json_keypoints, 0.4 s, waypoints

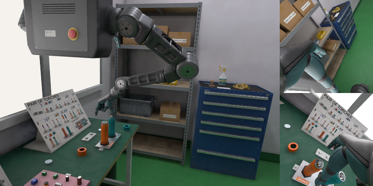R 186 -65 191, 0 1 -100, 2 100 1, 69, tips 15 -9 124, 17 104 124, 6 45 83, -10 40 66. L 680 99 589, 0 1 -100, -82 58 0, 96, tips 15 12 123, 21 -106 124, 4 -106 125, -13 -107 122. Base. Camera -742 -505 563, 94 24 -22, 26 -97 4
{"right": {"points": [185.6, -65.9, 310.9, 184.9, -109.5, 190.7, 187.1, -21.0, 191.2], "thumb": [14.9, -9.5, 123.9], "index": [16.7, 103.6, 124.4], "middle": [6.0, 44.5, 83.0], "ring": [-10.1, 40.3, 66.1]}, "left": {"points": [680.2, 97.9, 708.6, 633.1, 132.4, 588.8, 727.6, 65.2, 588.4], "thumb": [15.1, 12.0, 123.1], "index": [21.1, -105.7, 124.2], "middle": [4.0, -106.2, 125.3], "ring": [-12.5, -106.9, 121.5]}, "base": [0.0, 0.0, 0.000]}

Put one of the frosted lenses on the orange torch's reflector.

{"right": {"points": [183.1, -63.8, 309.9, 182.5, -105.9, 189.7, 184.7, -20.5, 190.2], "thumb": [14.9, -6.8, 124.1], "index": [14.5, 99.6, 125.1], "middle": [5.8, 43.9, 74.2], "ring": [-10.1, 40.8, 65.8]}, "left": {"points": [680.1, 97.9, 708.3, 633.0, 132.4, 588.5, 727.6, 65.2, 588.1]}}
